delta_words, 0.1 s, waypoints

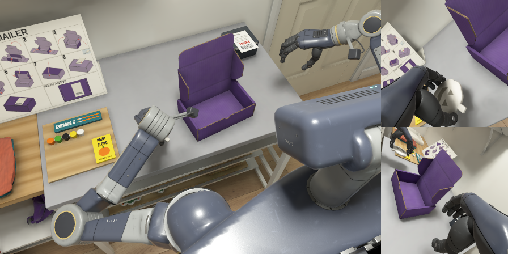R 318 698 711, -25 97 7, -93 -26 28, 58, tips 15 10 124, 21 83 125, 4 83 125, -12 84 122, -27 86 109. L -120 792 513, -1 100 0, 35 0 -94, 72, tips 15 -8 125, 21 -96 127, 4 -93 125, -13 -91 121, -28 -92 108. Base. Camera 1715, -2 83 56, 100 2 0

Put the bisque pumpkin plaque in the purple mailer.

R right 0 close 1t500501500i500499500m500500500r500500500l500500500 L right 50 up 3 away 9 cw 10 tipright 1 close 13t500489500i500501500m501509500r500499500l500500500 B499500500
